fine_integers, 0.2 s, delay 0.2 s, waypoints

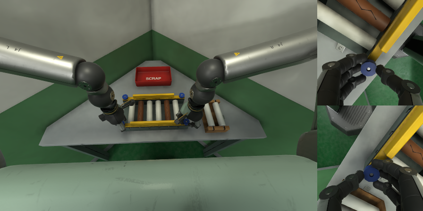R 355 -150 92, 0 1 -100, 77 64 0, 25, tips 0 -19 143, 23 12 144, 0 23 147, -23 11 144. L 355 170 93, 0 0 -100, -88 -48 0, 24, tips 0 19 144, 23 -14 145, 0 -23 147, -23 -14 145. Base. Head -2 59. Camera 122 -2 640, 52 -2 -86, -3 -100 0
35488,-14951,9248,-13259,-28452,-102,2495,0,-1941,14345,2303,1160,14350,0,2324,14651,-2303,1147,14351,35459,17026,9328,27004,-16041,86,2407,0,1889,14385,2303,-1396,14450,0,-2288,14719,-2303,-1393,14454,0,0,0,-345,10266

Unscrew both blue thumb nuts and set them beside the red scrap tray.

35802,-15010,9317,423,-31431,-48,995,0,529,13273,2303,461,14170,0,24,13851,-2303,464,14177,35637,16943,9385,31243,-2808,67,907,0,-113,13592,2303,-695,14300,0,-525,14226,-2303,-738,14313,-23,51,4,-361,10264
